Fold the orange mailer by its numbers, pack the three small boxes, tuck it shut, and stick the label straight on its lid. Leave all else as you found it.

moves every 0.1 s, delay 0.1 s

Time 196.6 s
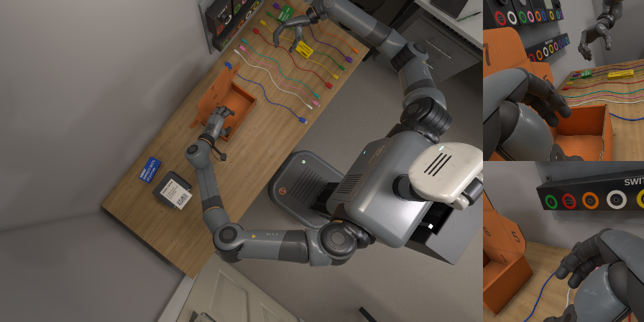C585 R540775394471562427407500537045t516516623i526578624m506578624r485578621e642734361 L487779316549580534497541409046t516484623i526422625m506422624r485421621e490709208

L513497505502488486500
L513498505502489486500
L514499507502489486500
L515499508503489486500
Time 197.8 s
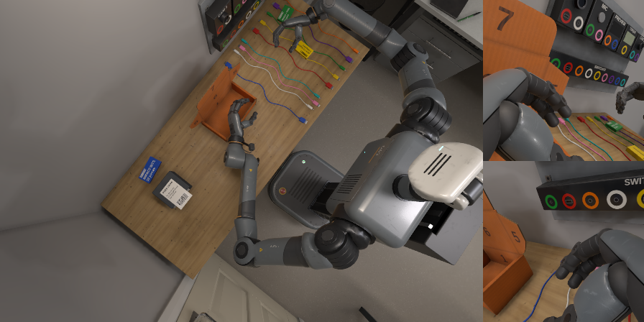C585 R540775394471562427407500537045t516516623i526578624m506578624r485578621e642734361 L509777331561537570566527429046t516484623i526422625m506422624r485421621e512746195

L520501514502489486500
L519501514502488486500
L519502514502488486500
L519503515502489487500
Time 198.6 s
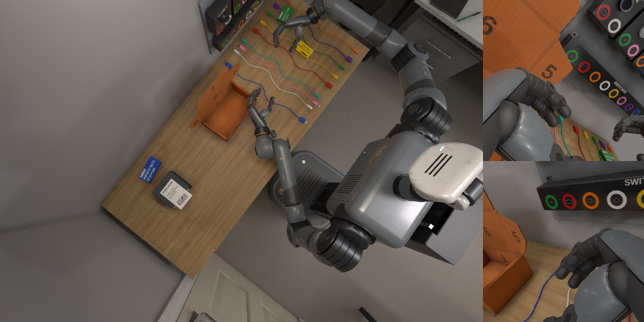C585 R541775394471562427407500537045t516516623i526578624m506578624r485578621e642734361 L522779344546513588588502453046t516484623i526422625m506422624r485421621e555769209

L499503503
hold
hold
hold
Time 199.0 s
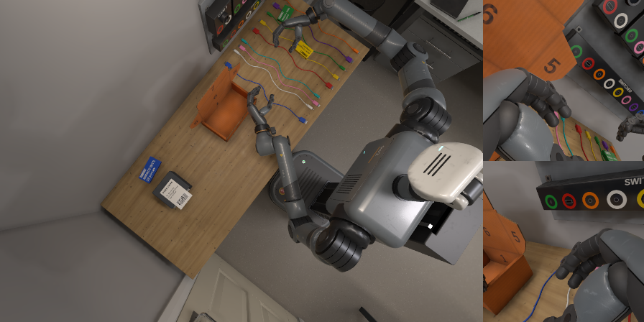C585 R540775394471562427407500537045t516516623i526578624m506578624r485578621e642734361 L521781346546512588589501454046t516484623i526422625m506422624r485421621e555769210

hold
L500503499
L500506498
L500507498
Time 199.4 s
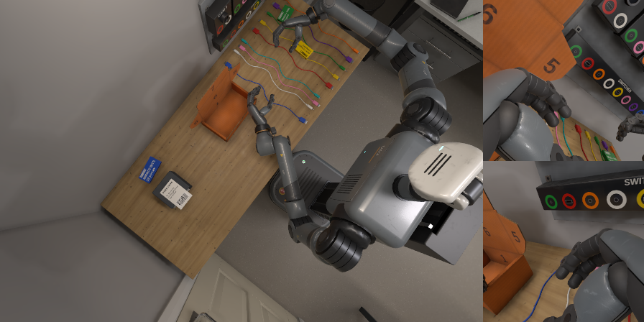C585 R540775394471562427407500537045t516516623i526578624m506578624r485578621e642734361 L521782345546512588589501454046t516484623i526422625m506422624r485421621e555769210

L500506499
L500506500
L500507500
L500509500
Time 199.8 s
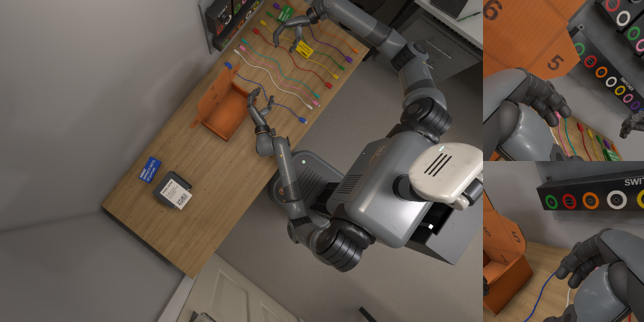C585 R540775394471562427407500537045t516516623i526578624m506578624r485578621e642734361 L521783345545512588589502454046t516484623i526422625m506422624r485422621e554769210

L500510500
L500511499r500500501
L500513499
hold
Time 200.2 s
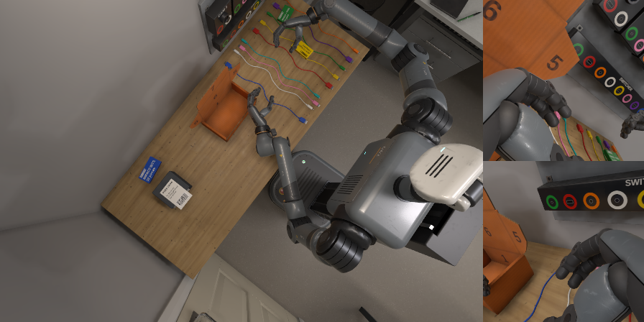C585 R541775394470562427407500537045t516516623i526578624m506578624r485578621e642734361 L522784345545512588589504454046t516484623i526422625m506422624r485422621e553769210

hold
R503498504504496501500t500497500i500503500m500503500r500503500 L499502499t500503500i500498500m500498500r500498500
R508495507507491502500t500491500i501508500m500509500r499508500 L498492497497501497500r500497500
R510493508509489502500t500486500i501513500m500514500r499513500 L492489486494502501500
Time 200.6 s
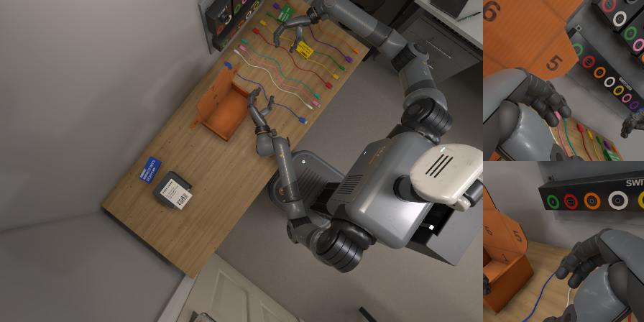C585 R542774395473564428406497533049t516514624i527580625m506579624r484580621e641733362 L522783345546513588589504454048t516485623i526421625m506421624r485421621e554769209

R510493507509489502500i501511500r499511500 L485490471491504505500
R510492505509489502500 L481494460488505508500r500500499
R510492505509489502500m500502500 L477496457487505510500
R511493506509489501500 L473495459486505510500
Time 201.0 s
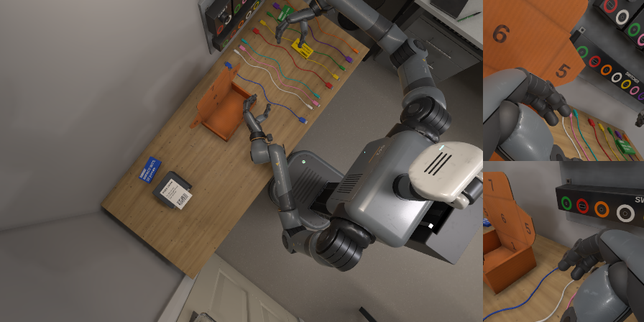C585 R547772398482573434402491516074t516502624i528592625m506592624r483592621e639730363 L515781332548531582585504448050t516487623i527420625m506420624r484419621e544765194

R511494507509489501500 L468491463486504510500
R511494506508489502500 L463487468487501509500
R511494506508489502500 L459484472487499508500
R511493506509490502500 L458482473487499507500
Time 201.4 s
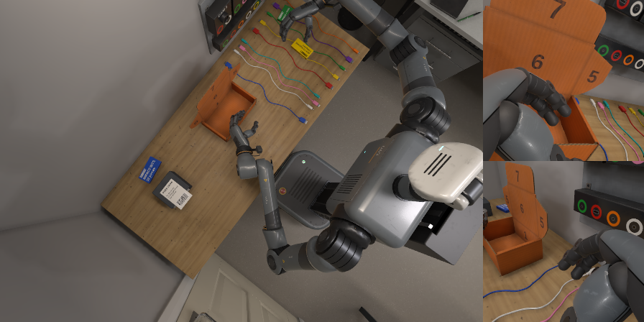C585 R552769401490581441401487498075t516501623i528592625m506592624r483593621e638728365 L501778316545553572583505444050t516487623i527420625m506420624r484419621e529755182

R510493505509490502500 L457481474488499506500
R510493505509489502500 L457482475488499507500
R511494506509489502500 L457483475488498507500
R511494506508489502500 L457484475488498507500
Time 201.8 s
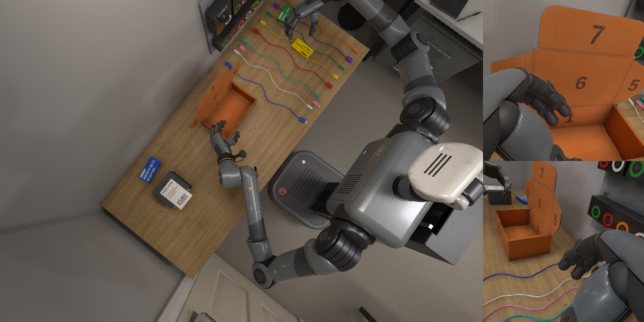C585 R556766403496588452403485481075t516501623i528592625m506592624r483593621e638725366 L482770304537570561584503445050t516487623i527420625m506420624r484419621e517742176

R511494505508489501500 L456484475488498507500
R511493505509489501500 L456484476487498507500
R511493506509489502500 L455485477487498507500
R511494506508489502500 L454486478488499507500
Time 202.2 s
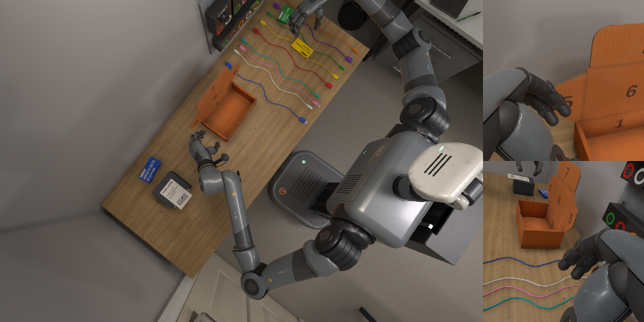C585 R561764406500593464408486463075t516501623i528592625m506592624r483593621e638722367 L462764292528584547585501447050t516487623i527420625m506420624r484419621e508729175

R511494506508490502500 L454488478488499507500
R512494505509490502500 L455488478487498507500
R512494505509489502500 L455488478487498507500
R512494505509489502500 L455487478488498507500
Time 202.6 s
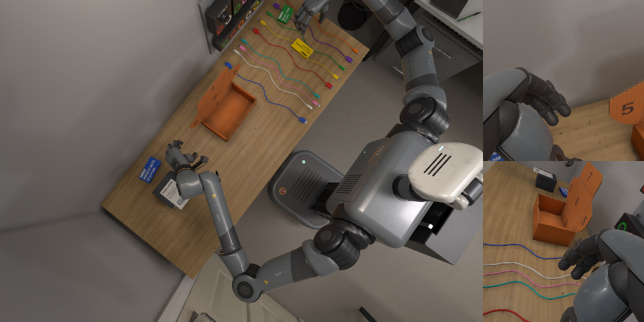C585 R567761409502597477416489447075t516501623i528592625m506592624r483593621e640720368 L442759282518593531586500449050t516487623i527420625m506420624r484419621e502720178

R511493506509489502500 L455488478488498507500
R511494505508489501500 L454488478487498507500
R511494505508490502500 L454489478487498507500
R511494505509489502500e509491501 L455489478488498507500
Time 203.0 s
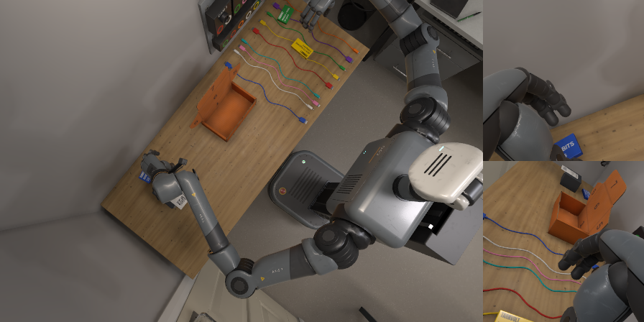C585 R571759412502600490426495433075t516501623i528592625m506592624r483593621e642718368 L421754272508599513587499451050t516487623i527420625m506420624r484419621e497715185

R511494505508490502500 L459489480489498507500
R507496503505494501500 L475493488493499505500
L492498496497500502500
hold
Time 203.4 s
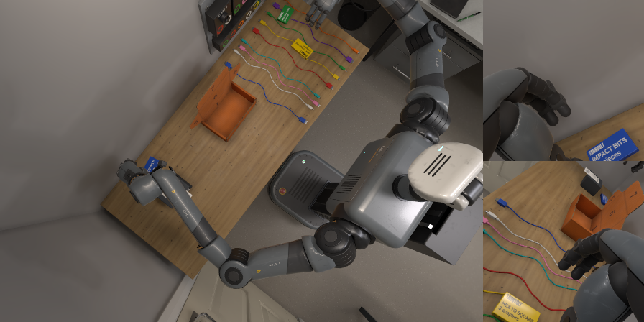C585 R575757414500600501435500424075t516501623i528592625m506592624r483593621e645715368 L407751264500600500588500453050t516487623i527420625m506420624r484419621e494712191

L500500500
hold
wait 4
R500501499 L500502500
R500507499e500507500 L500507500e500504499
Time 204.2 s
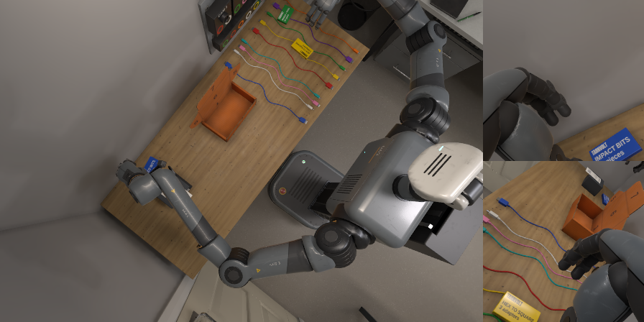C585 R575757414500600500434500425075t516501623i528592625m506592624r483593621e645716368 L407751264500600500588500453050t516487623i527420625m506420624r484419621e494712191

R500515500e499516500 L501515500e500512499
R500522500e499521500 L500521500e500519499
R500525500e500522500 L500525500e500522500
R500523500e500521500 L500523500e500521500
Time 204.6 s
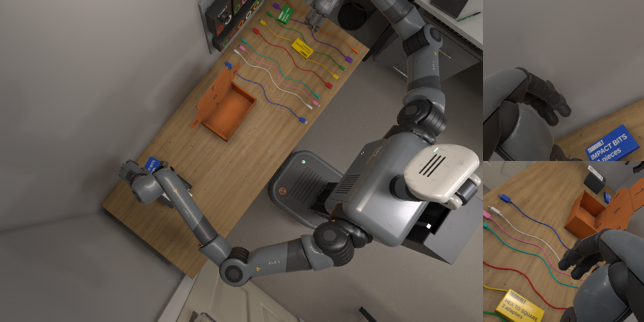C585 R575764414500600500434500425075t516501623i528592625m506592624r483593621e645724368 L407759264500600500588500453050t516487623i527420625m506420624r484419621e494720191

R500520500e499520500 L500521500e500520500
R501517500e500518500 L500517500e500518500
R501517500e500517500 L500517500e500518500
R500518500e500518500 L500517500e500518500
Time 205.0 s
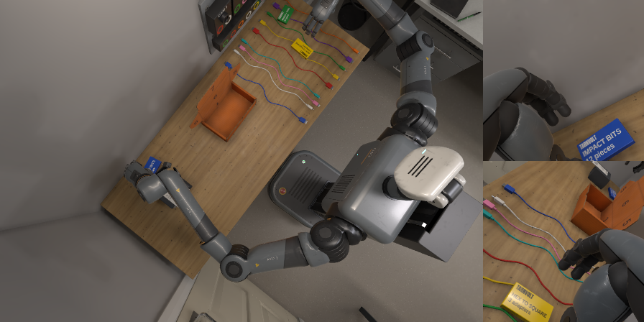C585 R575773414500600500434500425075t516501623i528592625m506592624r483593621e645732368 L407768264500600500588500453050t516487623i527420625m506420624r484419621e494728191

R500518500e499518500 L500518500e500518500
R500517500e500517500 L500517500e500517500
R500514500e500516501 L500514500e500516500
R500509499e500514501 L500509500e499514500
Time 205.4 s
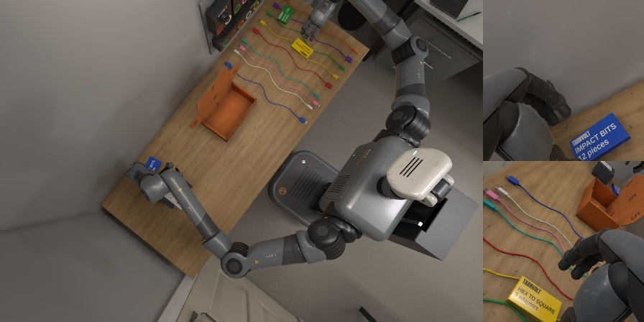C585 R575781414500600500434500425075t516501623i528592625m506592624r483593621e645740368 L407775264500600500588500453050t516487623i527420625m506420624r484419621e494736191

hold
R500500500
hold
L501501499
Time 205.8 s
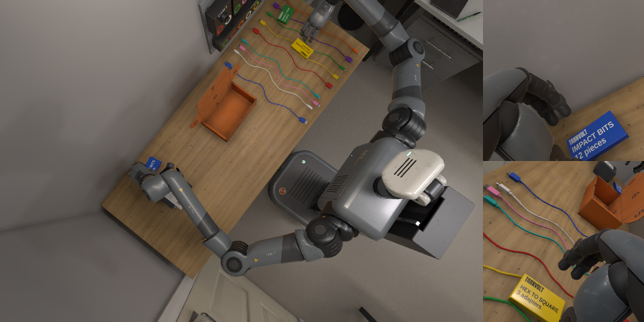C585 R575782414500600500434500425075t516501623i528592625m506592624r483593621e645741368 L407777265500600500588500453050t516487623i527420625m506420624r484419621e494737191

hold
R497508497t501499500i500501500m500501500r500501500 L496509502t500505500i500495500m500495500r500495500
R489522491 L487526507t500511500i501489500m500489500r499490500
R484533488499500500500 L482540511t500514500i501486500m500486500r499487500
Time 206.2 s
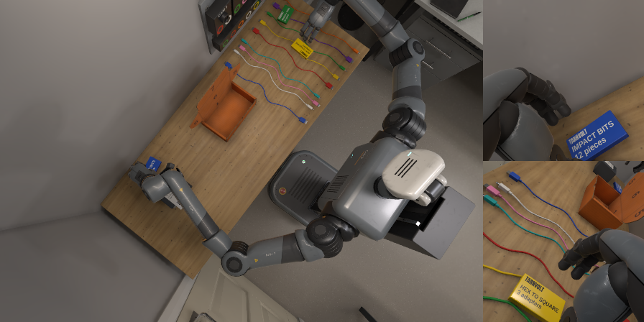C585 R574785413500600500434500425075t517501623i528592625m506593624r483593621e644743368 L405779265500600500588500453056t516489623i527417625m506417624r484417621e493739195

R484536489 L481543511500499500500r499490500
R489534492 L485540509m500495500
R495530494 L491536505
R499525497 L496531502
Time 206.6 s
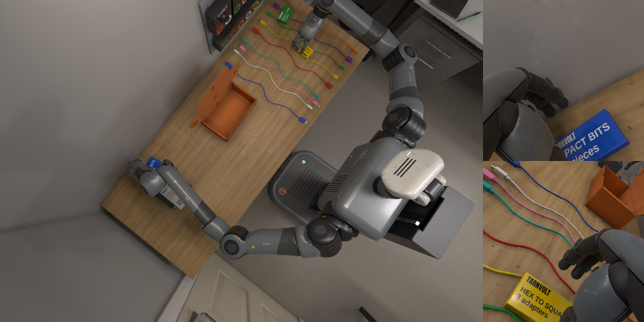C585 R568800409500600499434500425076t517500623i528593625m506593624r483593621e641750366 L398797269501600500589499454080t516501623i528405625m506405624r483405621e493745207

R500519499 L499525500
R500515500 L500520500
R500513500 L500516500
R501509500 L500511500
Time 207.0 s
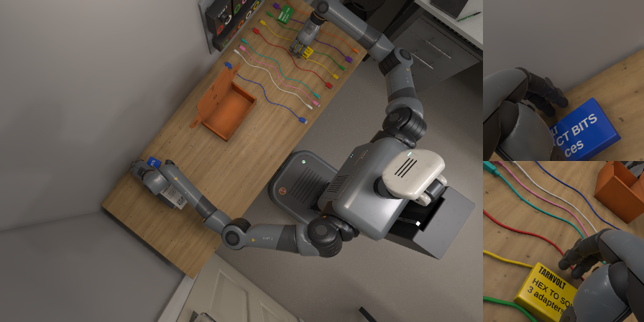C585 R568808408500600499434500425076t517500623i528593625m506593624r483593621e640753365 L398808270500600500589500454080t516502623i528405625m506405624r483405621e494748210

R501505500
hold
Rm500501501
hold
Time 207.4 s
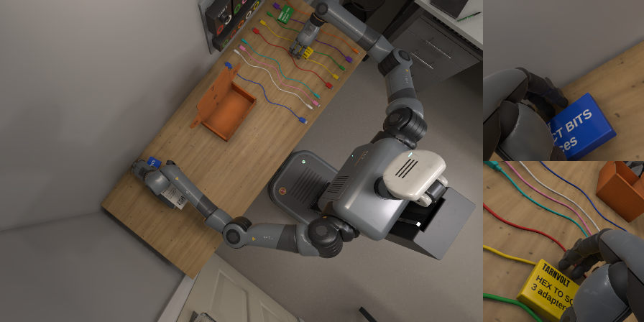C585 R568809408499600500434499425076t517500623i528593625m506593624r483593621e640753365 L398809270499600500589501454080t516502623i528405625m506405624r483405621e494748211

R500503500t500506500i499494500m500494501r500495500 Lt501494500i499505500m500505500r501506500
R500501500t500511500i499489500m500489501r501490500 Lt501488500i499511500m500511500r501511500
R500500500t500513500i499488500m500488500r501488500 Lt500487500i499512500m500513500r501513500
R501501501t500512500i499488500m500488500r501488500 Lt500487500i499512500m500512501r501512500
Rt500511500i499489500m500488500r501488500 Lt500488500i499512500m500512500r501511500
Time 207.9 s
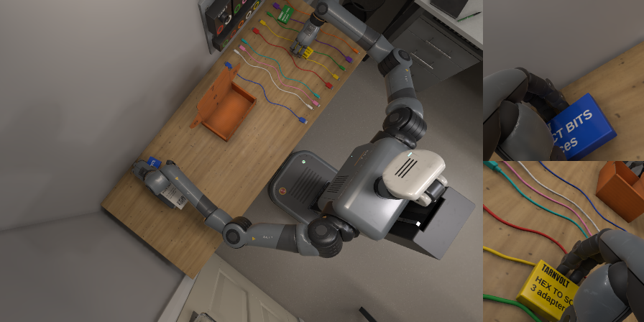C585 R568809408500600500434499425053t517511623i527580625m506581624r484580621e640753365 L397809270500600500589500454057t516490623i527417625m506417624r484418621e494748211

Rt500510500i500501500m500494500r500495500 Lt500498500i500501500m500500501r500501500
Rt500498500m500499500r500501500 Lt501495500i500501500m500499500r500501500
Rt500503500i500497500r500499500 Lt501489500i500503500m500499500r500501500
R500498500t500507499i499493499m500498499 L500500500t501488499i500505499
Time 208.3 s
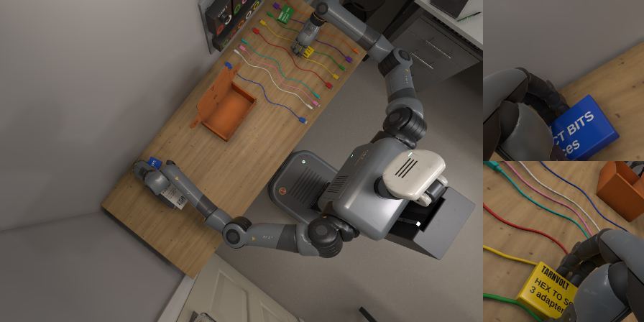C585 R568809408500600500434500425049t517513624i526579625m506577625r485577621e640753365 L398809270500600500589500454052t517488624i527419625m506419625r485421621e494748211

R499492500t501512499i499491499m500497499 L500493500t501487498i499507499m500504499
R499482500i500494499r500498499 L500483500i499508499m500505499
R500471500t501513498i500493499m500495499r500497499 L500470500t500488499
R502471499e505488505 L501470499
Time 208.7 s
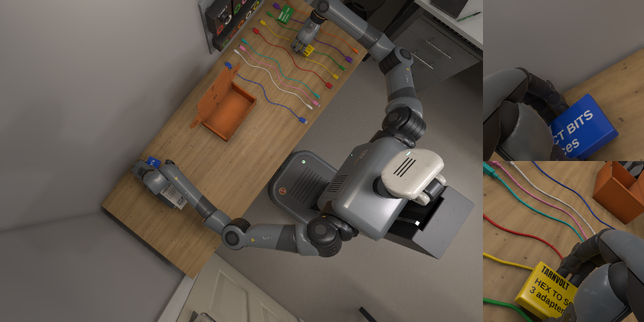C585 R568802409500600500434500424045t517514624i526576625m506576624r485576621e641750366 L397803270500600500589500454050t517487623i527420624m506420624r485421621e494746208

R501484500r500498500e503492503 L500482499
R500496500t500512499m500496500
hold
hold
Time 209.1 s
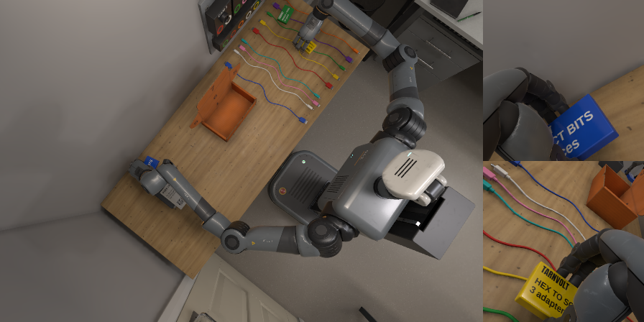C585 R568798409500600499434500425045t517514624i526576625m506576625r485576621e642748366 L397798270500600500589500454050t516487624i527420624m506420624r485421621e493745207

R493484492500504500500 L501488500e498493496
R484470483500508500500 L501477500
R476475474500513500500 L501473499
R469488467500517500500 L502474499
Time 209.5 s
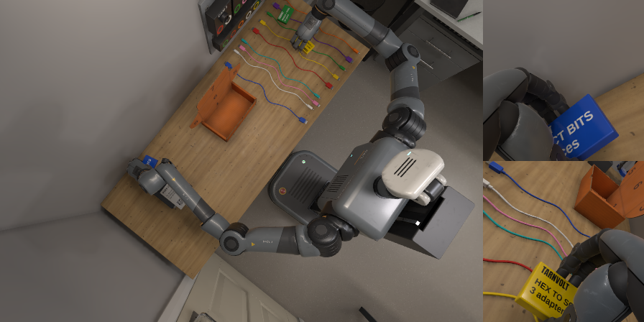C585 R562789402500600500426500433045t517514624i526576625m506576625r485576621e645747366 L398791269500600500589500454050t516487624i527420624m506420624r485421621e492742205

R466494465500518500500 L506476502
R466495465500518500500 L511480503500501500500
R466494464500518501500 L518486504
R466493464500518501500e498503499 L522491505500501500500
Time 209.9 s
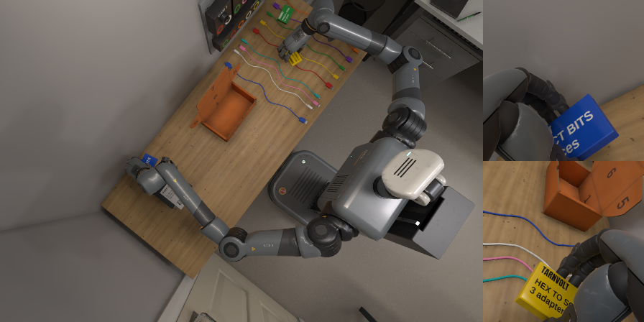C585 R547787387501600500411501455045t517514624i526576625m506576625r485576621e647749365 L402783271500600500588500453050t516487624i527420624m506420624r485421621e492740200

R466494464500518501500e493503501 L524496506
R465495465500518501500 L524499506500501500500
R465496466500518501500 L524501506
R465496466500519501500 L525500507500501499500
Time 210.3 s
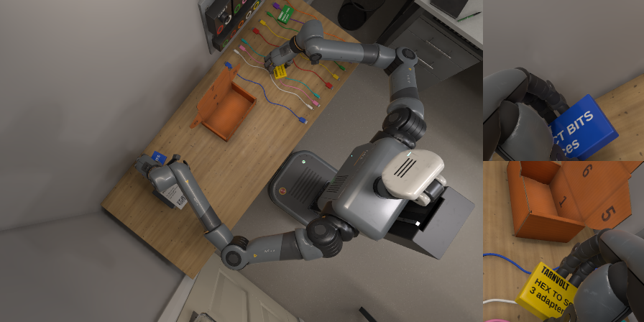C585 R532785372501600500402501481045t517514624i526576625m506576625r485576621e642752365 L413782274499600500588501452050t516487624i527420624m506420624r485421621e494741193

R464497465500519501500 L525500506500502499500e503499489
R464497466500518501500 L524499506e503498489
R464498467500518501500 L525499507500501500500
R465499467500518500500 L525500506
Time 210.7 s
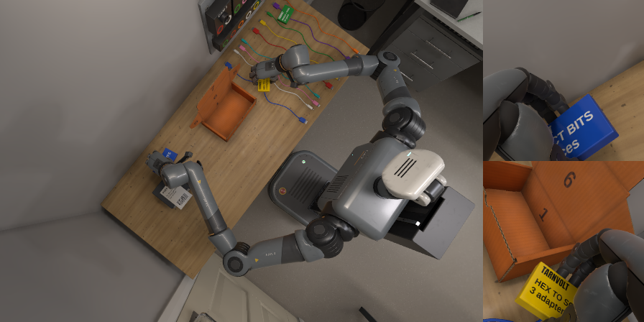C585 R516784357500600500400500508045t517514624i526576625m506576625r485576621e627758363 L424782276500600500587500450050t516487624i527420624m506420624r485421621e496741189

R464499467500519500500 L524500506500501500500
R464499467500519501500 L524500506500502499500
R464499466500518501500 L524499506
R465499467500518500500 L525499506500501500500
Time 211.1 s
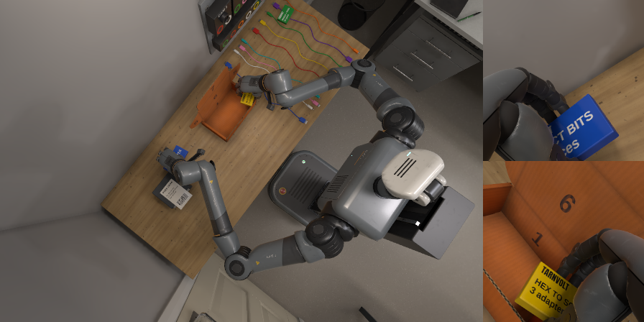C585 R500784342500600500407501536045t517514624i526576625m506576625r485576621e607763357 L434782279500600500586500449050t516487624i527420624m506420624r485421621e497742186

R465503468500518500500 L525500507500501500500
R467509470500516501500 L525500507
R476520480500511501500 L525500506500501500500
R487531491500506500500 L523499506500502500500
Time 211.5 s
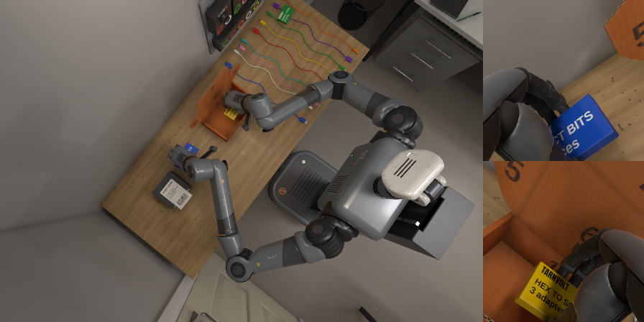C585 R486788330500600500417500556045t517514624i526576625m506576625r485576621e590764346 L445782282500600500585500448050t516487624i527420624m506420624r485421621e498744184

R494538498 L515499504
R497538502 L506499502
R498530502
R499520500e504503499
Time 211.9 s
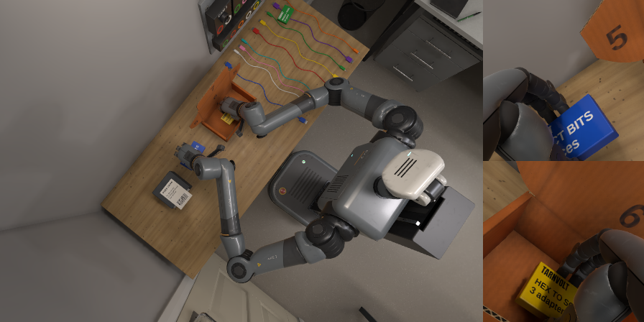C585 R484804330501600500418501558045t517514624i526576625m506576625r485576621e591768343 L449782283500600500585500447050t516487624i527420624m506420624r485421621e499744183

R501515499
R501511501
R501506501 L501500500
hold
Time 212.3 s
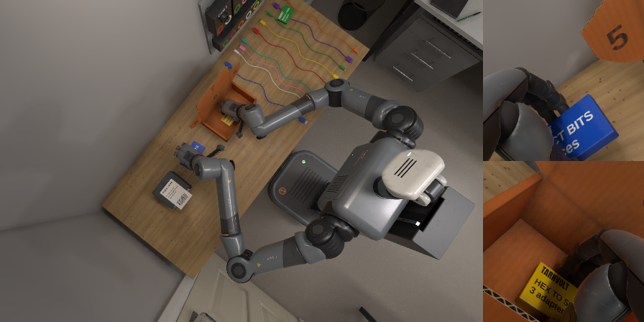C585 R484808330500600500418500558045t517514624i526576625m506576625r485576621e591769342 L449782283500600500585500447050t516487624i527420624m506420624r485421621e499744183

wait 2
Rt500506500i500497500m500498500r500499500
Rt499500500i500499500m500499500r500499500
Rt500499500i500501500m500501500r500501500
Rt500499500i500502500m500502500r500502500
Rt500499500i500503500m500503500r500503500
Rt500498500i500503500m500504500r500503500
Rt500492500i501510500m500511500r499509500
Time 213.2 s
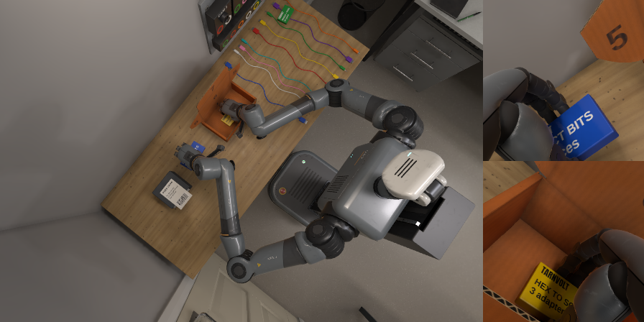C585 R484808330500600500418500558050t516512624i526578625m506578624r485578621e591769342 L449782283500600500585500447050t516487624i527420624m506420624r485421621e499744183

Rt501491500i501508500m500512500
Ri501507500m500510500
R500501500t500499500i500502500m500507500
Rm500502500
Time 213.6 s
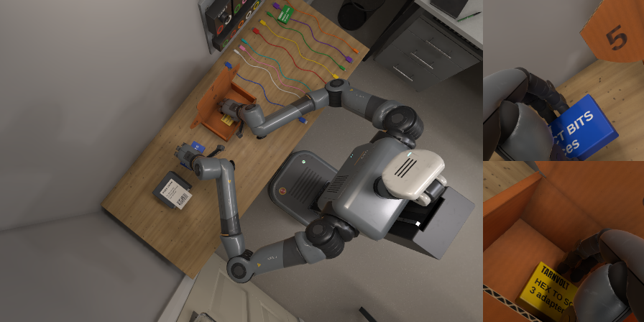C585 R484808330500600500418500558067t517505624i527587625m506589624r484587621e592769342 L449782283500600500585500447050t516487624i527420624m506420624r485421621e499744183

Rt500502500i500498500m500499501
Rt500507500i500496500m500496500
Rt500511500i500493500m500495500
Rt500511500i500494500m500495500
Rt500508499i500498500
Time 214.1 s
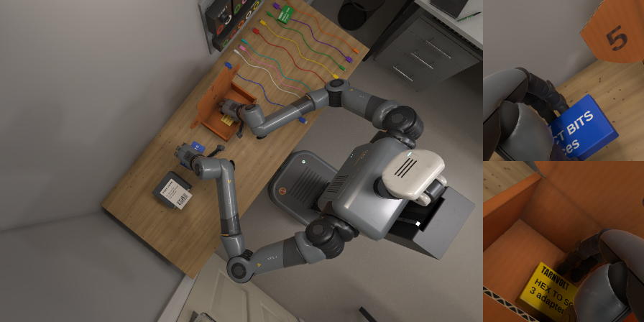C585 R484808330500600500418500558057t517510624i527582625m506586624r484587621e591769342 L449782283500600500585500447050t516487624i527420624m506420624r485421621e499744183

R500500500t500503499i500501500
R501490500t500492499i501506500m500503500
R502474499t500489500i501507500
R502476499t500489500i500504500
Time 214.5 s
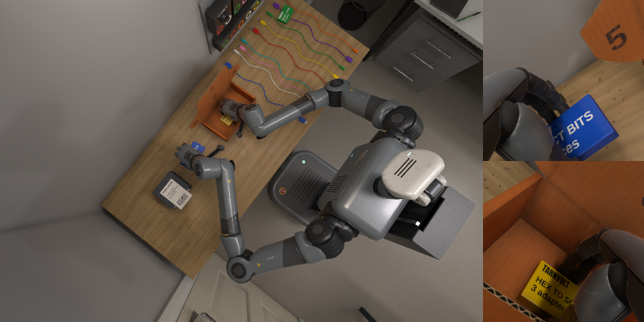C585 R485805330501600500418501558057t517511623i527584625m506585624r484587621e591768343 L449782283500600500585500447050t516487624i527420624m506420624r485421621e499744183

R502490499t500496500
hold
R500500500
R500495500t500503500i500497500m500497500r500498500
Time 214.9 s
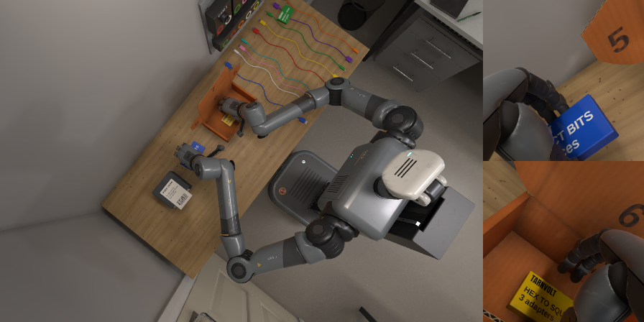C585 R485801329500600500418500558065t517505623i527587625m506587624r484587621e591768344 L449782283500600500585500447050t516487624i527420624m506420624r485421621e499744183

R501480498t500505500i500498500m500499500
R505467499t500502500i500499500r500499500
R513464505t500503500i500499500m500499500r500499500 L500500499
R522470513500499500500t500506500i500496500m500498500 L507500502
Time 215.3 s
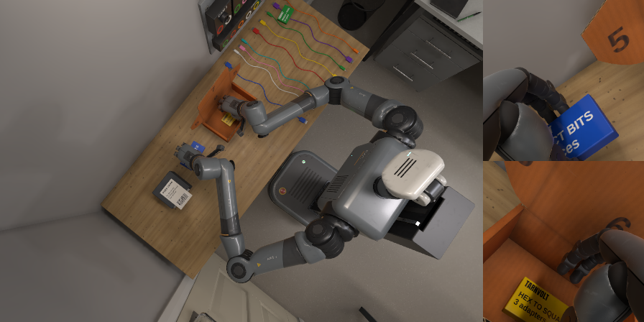C585 R486793329500600500418500558060t517508623i527585625m506585624r484585621e590766344 L449782283500600500585500447050t516487624i527420624m506420624r485421621e499744183

R531483523t500501500i500499500m500499500 L527500509
R537494531500499500500e537501520 L545500516500501500500
R539499534500498500500e542500520 L551500520
R539499534 L549500525500501500500
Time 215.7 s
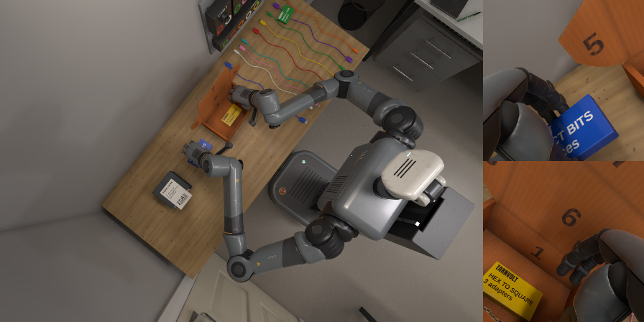C585 R500785340500600500417500556057t517510623i527583625m506584624r484585621e606766354 L462782287500600501584500446050t516487624i527420624m506420624r485421621e499747185

R538499533500499499500 L541501533499502500500
R537499533500498499500 L533501541
R536499536 L525501547500501500500
R534499538500499500500 L520500551e496505550
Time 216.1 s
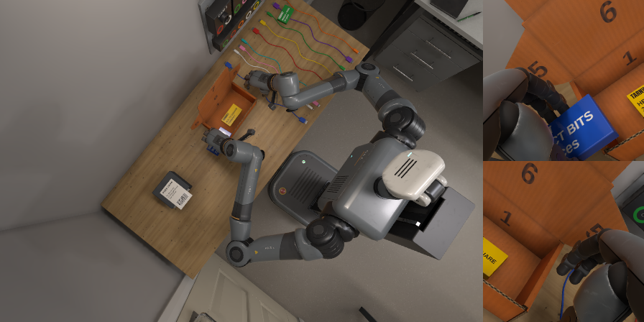C585 R514784353500600500416500554058t517510623i527584625m506584624r484585621e620766358 L477783300500600500583500445050t516487624i527420624m506420624r485421621e498752197

R530499540500498500500 L518500552500501500500
R526499543 L515504549500502500500t502487499i500506500m500503500
R522499545501499499500e526485506 L512514541
R520499545501498499500 L507524531
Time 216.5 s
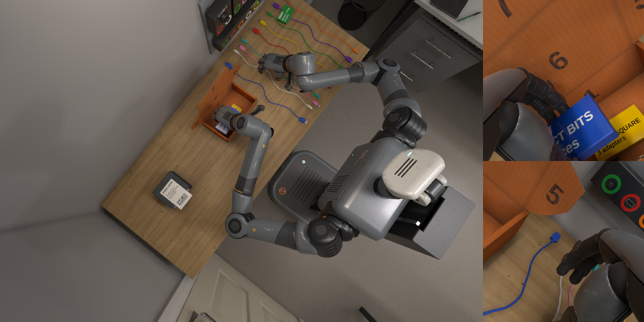C585 R528784371500600499415500552058t517510623i527584625m506584624r484585621e636762360 L485784323500600499582500443050t516487624i527420625m506420624r485421621e497754219

R520499546 L501533517
R520499546500499500500 L498536506
R519499546500499500500 L497531501
R519499546500498500500 L498522500e502505497
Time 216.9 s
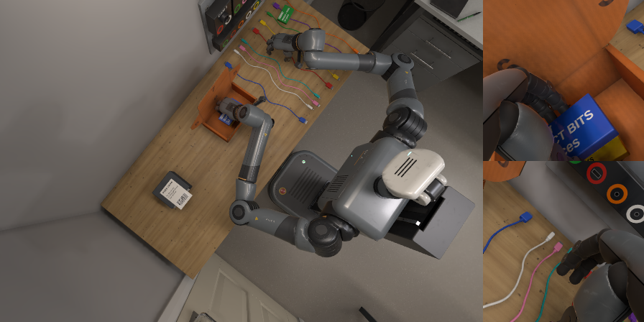C585 R538784394500600500413500550058t517510623i527584625m506584624r484585621e646755363 L487798332500600499582500443050t517486624i527419625m506420625r485421621e501759227

R520499547 L499517499
R520499547501499500500 L499512499t500488498i500508499
R520499547501499500500
R520499546500499500500
